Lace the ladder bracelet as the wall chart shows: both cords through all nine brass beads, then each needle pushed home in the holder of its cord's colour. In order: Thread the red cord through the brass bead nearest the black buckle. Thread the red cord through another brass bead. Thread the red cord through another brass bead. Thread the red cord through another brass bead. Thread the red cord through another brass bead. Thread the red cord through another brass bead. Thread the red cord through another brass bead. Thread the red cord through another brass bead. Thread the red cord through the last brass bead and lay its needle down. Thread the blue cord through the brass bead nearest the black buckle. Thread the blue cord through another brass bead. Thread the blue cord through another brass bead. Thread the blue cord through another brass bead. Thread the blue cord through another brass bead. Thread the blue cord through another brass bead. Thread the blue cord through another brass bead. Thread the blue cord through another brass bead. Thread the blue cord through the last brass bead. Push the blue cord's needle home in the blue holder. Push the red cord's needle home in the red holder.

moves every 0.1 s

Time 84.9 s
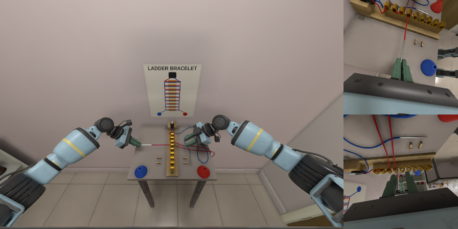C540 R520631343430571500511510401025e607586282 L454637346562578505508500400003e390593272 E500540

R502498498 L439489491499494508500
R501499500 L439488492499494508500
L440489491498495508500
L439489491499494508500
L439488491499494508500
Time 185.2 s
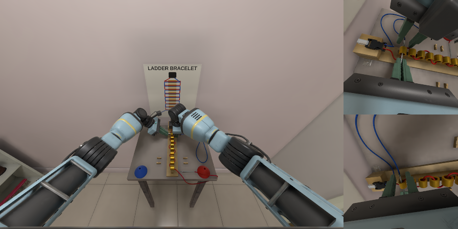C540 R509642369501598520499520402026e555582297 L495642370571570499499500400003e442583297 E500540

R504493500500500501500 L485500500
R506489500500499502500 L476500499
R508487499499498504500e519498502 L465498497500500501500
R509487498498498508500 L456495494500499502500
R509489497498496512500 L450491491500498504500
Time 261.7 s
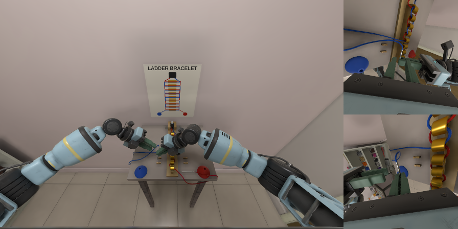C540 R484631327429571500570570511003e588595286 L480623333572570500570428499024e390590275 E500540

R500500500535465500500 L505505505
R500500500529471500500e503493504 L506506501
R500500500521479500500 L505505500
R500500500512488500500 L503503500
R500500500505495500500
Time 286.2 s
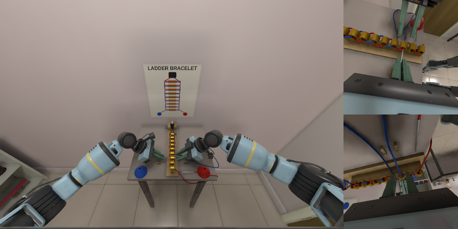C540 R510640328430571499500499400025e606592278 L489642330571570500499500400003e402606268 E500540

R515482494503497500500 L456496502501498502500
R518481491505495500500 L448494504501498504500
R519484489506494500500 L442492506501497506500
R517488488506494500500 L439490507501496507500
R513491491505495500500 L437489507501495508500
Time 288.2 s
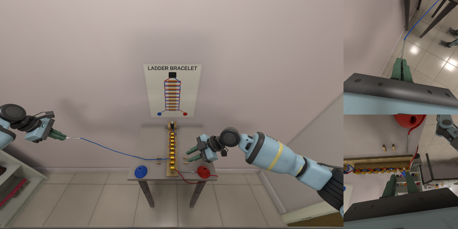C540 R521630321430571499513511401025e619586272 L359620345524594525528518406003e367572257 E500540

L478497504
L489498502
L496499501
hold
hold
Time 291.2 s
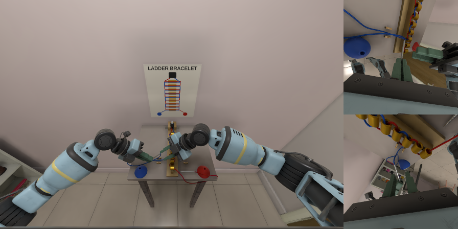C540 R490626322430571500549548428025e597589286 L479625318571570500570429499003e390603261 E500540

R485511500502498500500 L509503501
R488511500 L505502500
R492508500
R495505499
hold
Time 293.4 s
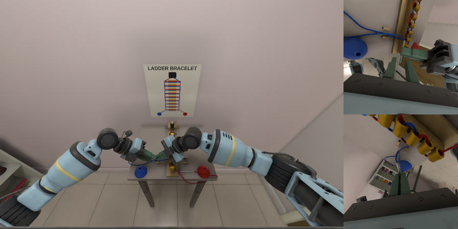C540 R484631322430571500552551432003e591592287 L480624319571570500570429500024e391603262 E500540

R499500500520479500500 L495495514
R500500500529471500500e503493504 L497497519
R501500500534466501500 L499499519
R501500500536464500500 L501501516
R500500500537464500500 L503502513
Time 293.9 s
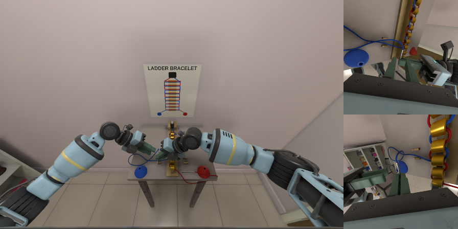C540 R484631321429571500571570508003e592589288 L479623328571570500570429500024e394602267 E500540

R500500500536464500500e502492504 L505505508
R500500501533467500500 L505506503
R500500501526474500500 L505505500
R500500500518482500500 L504504500
R500500500509491500500 L502503500
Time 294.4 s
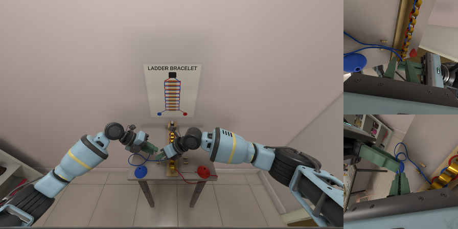C540 R484631322429570500551551569003e593586290 L482626329571570500570429500024e397603268 E500540

hold
R500500500
R500500499500500500500
L500500500500500500476
hold
hold
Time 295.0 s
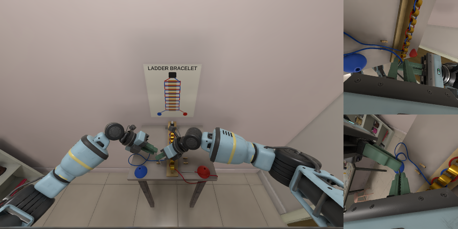C540 R484631321429570500550551570003e593586290 L482626329571570500570429500008e397603268 E500540

hold
L500500500
hold
hold
R500500500500500500523
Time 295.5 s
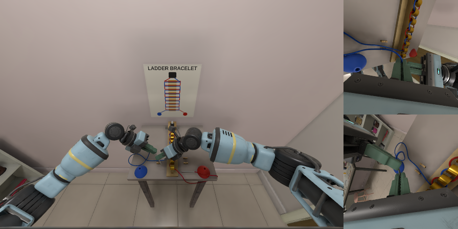C540 R484631321429570500550551570003e593586290 L482626329571570500570429500003e397603268 E500540

hold
hold
hold
R501499500
R503497500
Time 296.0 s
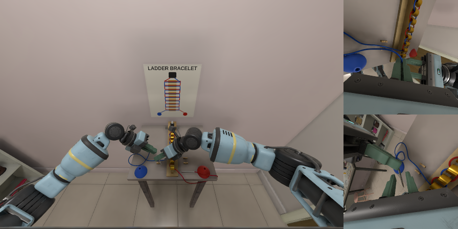C540 R484631321429570500550551570026e593586290 L482626329571570500570429500003e397603268 E500540

R506495500501499500500 L500500500498499500500
R512494500504497500500 L499502499495495500500
R518494500507494500500 L498503498491491500500
R525496500511489500500 L498505497486486500500
R530499500514485500500 L497507497482482500500
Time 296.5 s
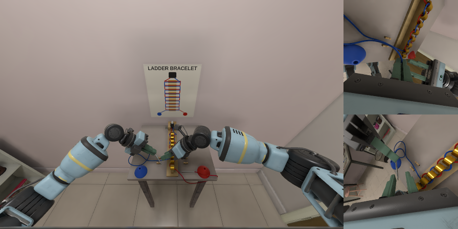C540 R493628321429570500541541582026e600584288 L481628328571570500568431523003e397603267 E500540

R532504499517482500500e525494488 L497509497479479500500
R530508499519481500500e523496488 L497509497477477500500
R526513500517483500500e518500488 L497510496476476501500
R522518500514485500500 L498511496476476501500
R518519500512488500500 L499512496477476500500
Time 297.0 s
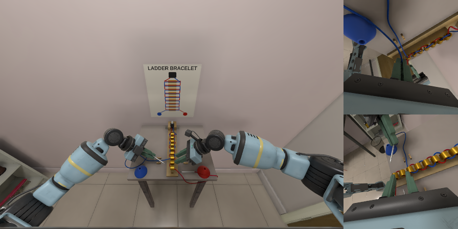C540 R508635321429570500512513598026e611583281 L480633326571571500547454575003e397606264 E500540

R514521500510490500500 L500514495477476500500
R511519500508492500500 L501513495476476500500
R508515500506494500500 L501513495477477500500
R505510500504496500500 L501512496480480500500
R503506500503498500500 L501510496484484500500
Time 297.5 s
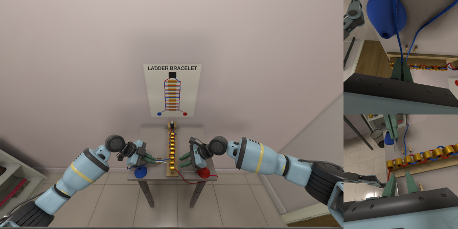C540 R512643321428570499500501600026e613586277 L480640323571570500510491599003e399610259 E500540

L501506498489488500500
L500504498493493500500
L500502499497497500500
hold
hold
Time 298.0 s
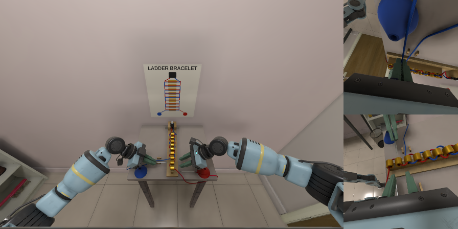C540 R513643321428570500500500600026e613587277 L480642323571570500500500600003e399611258 E500540

hold
hold
Re498508495
Re496517490
Re494521487
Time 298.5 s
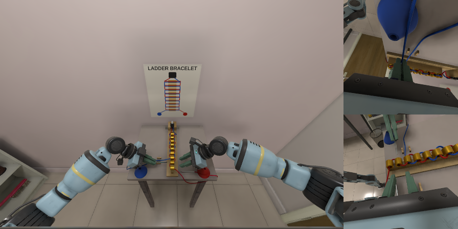C540 R513643321428570500500500600026e612590275 L480642323571570500500500600003e399611258 E500540

Re493522487
R500500500e492521487
Re491521487 L500500500
Re489520487
Re487521487
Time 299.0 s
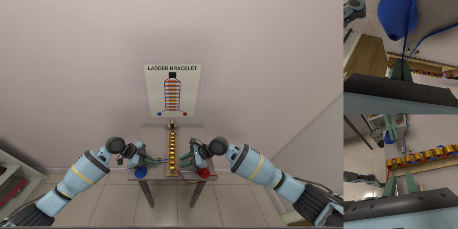C540 R513643321428570500500500600026e608602268 L480642323571570500500500600003e399611258 E500540

Re486520487
R500501500e487517489
Re492509494
hold
hold
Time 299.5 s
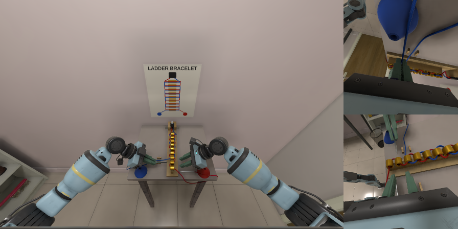C540 R513643321428570500500500600026e603609263 L480642323571570500500500600003e399611258 E500540

R499500500 L502500500
R498500500 L504500500
R496500500499500499500 L508499500
R494500500 L512499500
R494500500 L515500501
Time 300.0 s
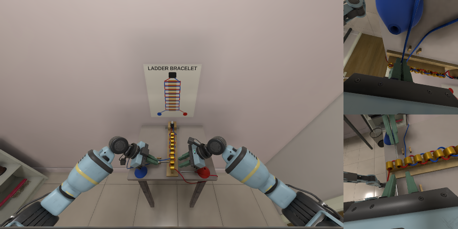C540 R511643321429570500500501600026e601609264 L485642323571570500500500600003e401612259 E500540

R495500500 L517500501
L518500500
R499500500 L518500500
L518500500
L516500500
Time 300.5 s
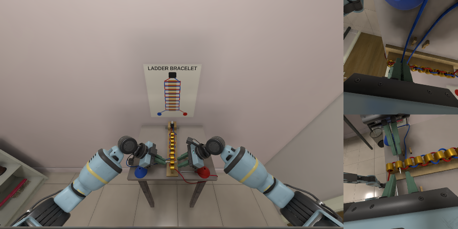C540 R510643321429570500500501600026e600609265 L494642323571570500500500600003e408613262 E500540

L512500499
L508500500
L504500500
hold
hold
R500500500500500500474
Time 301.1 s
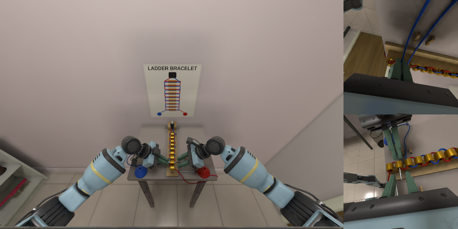C540 R510643321429570500500501600026e600609265 L497642323571570500500500600003e410614263 E500540

hold
hold
hold
hold
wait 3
L500500501500500500522
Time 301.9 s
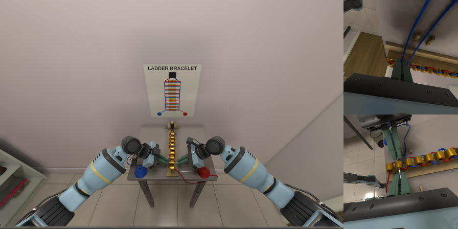C540 R510643321429570500500501600003e600609265 L497642323571570500501500600003e410614263 E500540

hold
hold
hold
R501500500 L500499499
R505500500 L499497499
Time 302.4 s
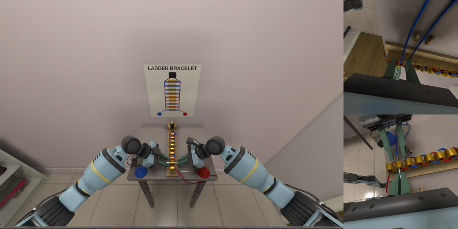C540 R510643321429570500500501600003e601609265 L497642323571570500501500600025e410614263 E500540

R511500500 L497495500
R521500501 L494490499
R530499501500500499500 L490486498501501500500
R540497503501501498500 L486483495503503500500
R547495505501502497500 L483482492504504500500e480492498
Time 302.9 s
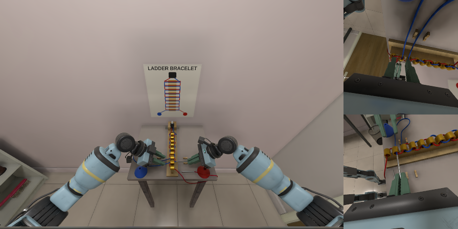C540 R526642322431572501502500600003e609606261 L492635321571570500503497600025e406612263 E500540

R553493507501503495500 L482484490505506500500
R557491509501504493500 L482486489506507500500
R558489510501505492500 L485490491505505500500
R559488510502505492500 L489494493503504500500
R559488511502504492500 L495497496
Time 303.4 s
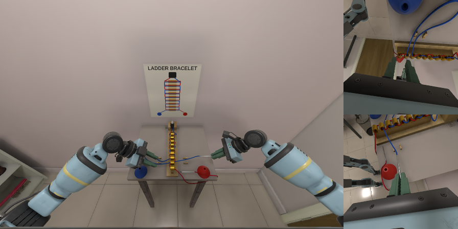C540 R557637327441580509510496599003e624595255 L484629317571571499513488599025e397609260 E500540

R560489511502504492500 L498498499501501500500
R560489511501505492500
R561488511501505491500
R560488511502505491500
R560488511502505492500
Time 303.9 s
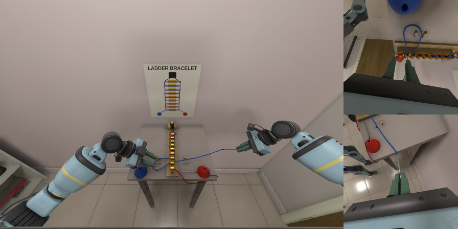C540 R590631333455588516517491598003e634583250 L484628316571571500513488598025e396608259 E500540

R560488511502505492500
R560488511502505491500
R561488511502505491500
R559489510502505492500
R556490509501504493500
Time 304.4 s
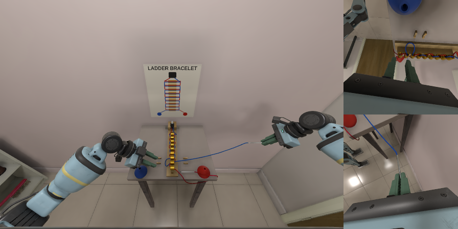C540 R623624339471593522524485596003e638575249 L484628316571571500513488598025e396608259 E500540

R550491509501504494500
R540493508501503496500
R530495506501501497500
R518497504
R510499502
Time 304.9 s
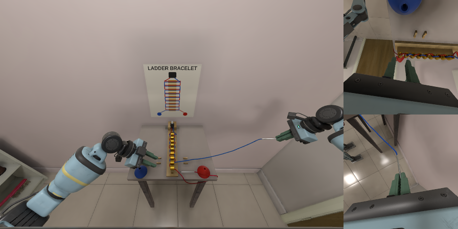C540 R640621342476594524526483595003e637573253 L484628316571571500513488598025e396608259 E500540

R504500501
hold
hold
hold
R493500497498503501500
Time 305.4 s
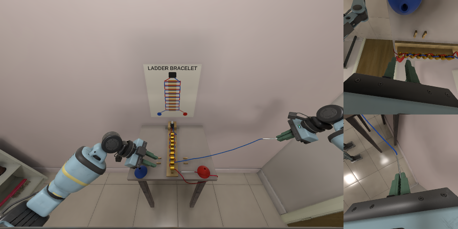C540 R640621342477594524527483595003e637573254 L484628316571571500513488598025e396608259 E500540

R485500494496506502500
R473501490494509503500e504498492
R462501486492512504500
R450501482489516506500
R443501479487518508500
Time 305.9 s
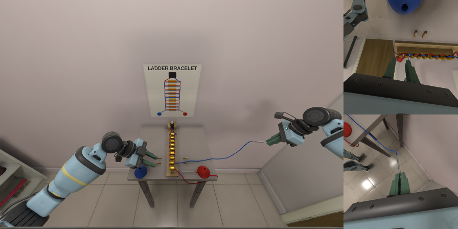C540 R620622335474595515549499587003e639573250 L484628316571571500513488598025e396608259 E500540

R440501478486519508500
R440501478487520508500
R440502478487520507500 L501500500
R439501479486520508500 L502499500501501500500
R438501480486519509500 L507499501503503500500
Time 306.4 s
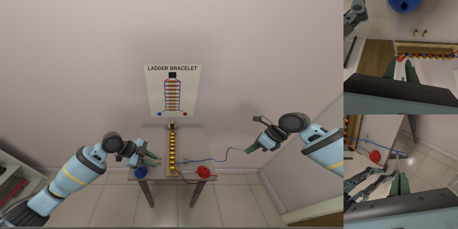C540 R587622323464593503575527561003e637578250 L484628317571571500514486598025e396608260 E500540

R438502482487519509500 L513498503505505500500
R437502485487519511500e487517510 L521496504508508500500
R437502489487519513500 L526495505511511500500
R436502492488518515500 L530494507512512500500
R436503495488518515500 L531494507513513500500
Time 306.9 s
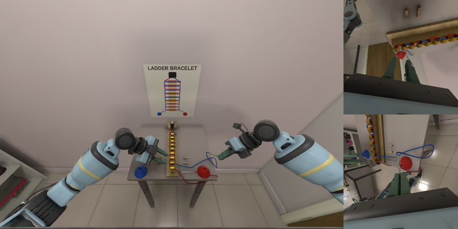C540 R552623316444583498580555523003e629589255 L498626319571571499531469590025e404609266 E500540

R438503496489517514500 L532494506513513500500
R443504497491514512500 L531495506513513500500
R452505498494510510500 L530496506511511499500
R462507500496507507500 L528500505509509499500
R474507501498504503500 L524505503507506500500
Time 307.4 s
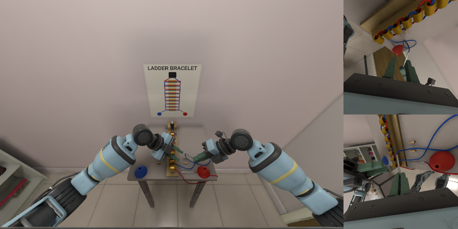C540 R526626315430571500571570499003e616601259 L514624322571570499548452573025e417608275 E500540

R483505502 L520508502505504500500
R490503502 L516510501
R494502501500500500500 L512511500
R498501500 L508509500
L505505500
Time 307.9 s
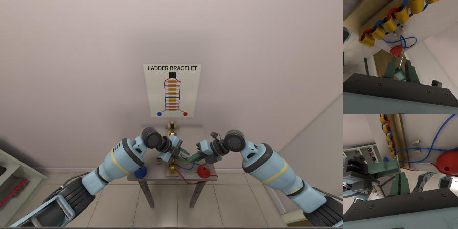C540 R522627316430571500571570499003e612604260 L521629322571570500550450571025e423609275 E500540

L502502500
hold
hold
L500500500500500500475
hold
hold
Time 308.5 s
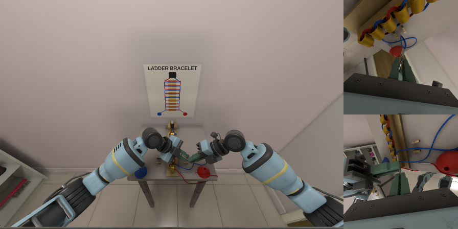C540 R522627316430571500571570499003e612604260 L521630322571570500550450571004e423609275 E500540

hold
hold
hold
R500500500500500500521
hold
hold
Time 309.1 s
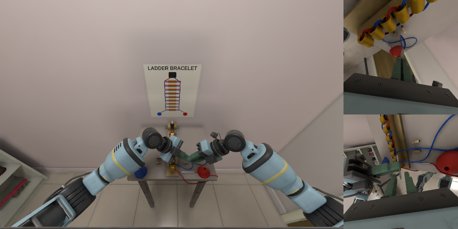C540 R522627316430571500571570499024e612604260 L521630322571570500550450571003e423609275 E500540

hold
R502498500
R506494500
R508492504500499501500 L500500500506506500500
R507493511 L500500500516516500500
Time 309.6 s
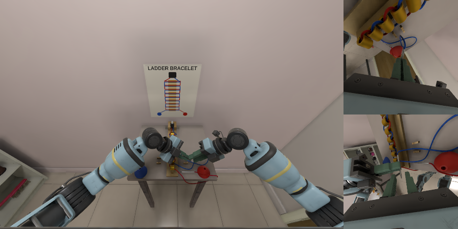C540 R524625317429571500571571499024e613602261 L521630322571570500555445563003e423609276 E500540

R505496517 L500500500525525500500
R503498520 L499501500532532500500
R501500519 L499501500535536500500
R498501516 L500500500536537500500
R497503511 L500500500536536500500
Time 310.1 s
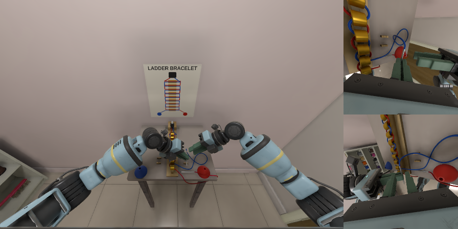C540 R525624327429571499571571499024e610601266 L521630322571571500569430481003e420605279 E500540

R495505505 L499500500536536499500
R494506501 L500500500530530499500
R495505500 L500500500522522500500e496491506
R497504500 L500500500513513500500
hold
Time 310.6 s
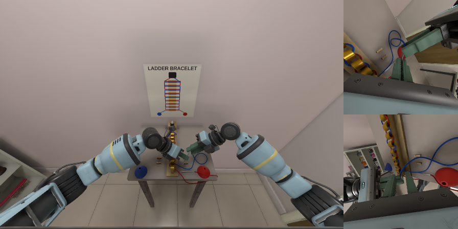C540 R523627327429571500571571499024e607602267 L521630323571570500549450429003e417601282 E500540

L500501500501501500500
hold
R500499500
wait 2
R500500499
R500501499
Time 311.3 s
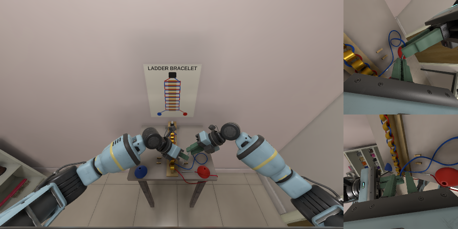C540 R523627327429571500571571499024e607602267 L521630323571570500549450429003e417601282 E500540

R499501499
R499501499
hold
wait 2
R500500500500500500476
hold
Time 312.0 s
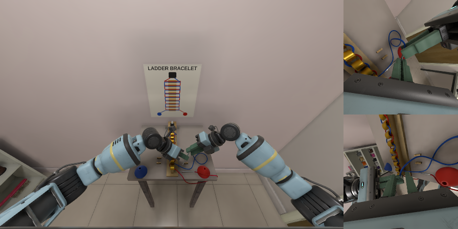C540 R522627327429571500571571499024e607602267 L521630323571570500549450429003e417601282 E500540

hold
hold
hold
hold
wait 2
L500500500500500500523
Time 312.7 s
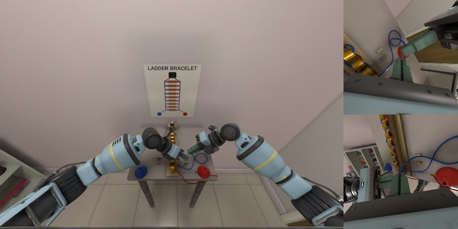C540 R522627327429571500571571499003e607602267 L521630323571570500549450429003e417601282 E500540

hold
hold
hold
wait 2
L499499500
R500500500500501500500 L497496500
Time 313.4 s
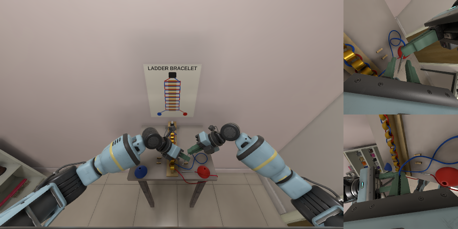C540 R522627327429571500571571499003e607602267 L521630323571570500549450429026e416601282 E500540

R501501499497503500500 L492494499501502500500
R501503498494506500500 L485494498504504500500
R502505496489511499500 L478495497508507500500
R503506495484516499500 L473496494512512500500
R504507494481520500500 L470500493515516500500
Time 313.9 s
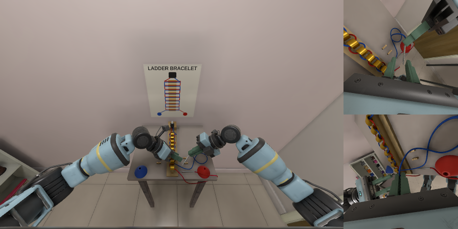C540 R524630325430571500568567471003e608603265 L510627321571570500538461416026e408599280 E500540

R504509493478522500500 L469506492518519500500
R504510492477523500500 L471511492518518500500
R503510492476524500500 L475514493516516500500
R502511491476524500500 L480518494513514500500
R501512490476524500500 L484521496511512500500
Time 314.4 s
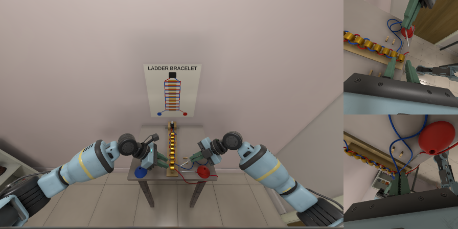C540 R525635320430571499544542421003e609606260 L496634317571570499510489401026e395598272 E500540

R500513489476524500500 L487521497509509500500
R499513489477523500500 L491517498507507500500
R499512490478522500500 L493513499506505500500
R499511492481519500500 L496508499504503500500
R500508494486514500500 L497505500
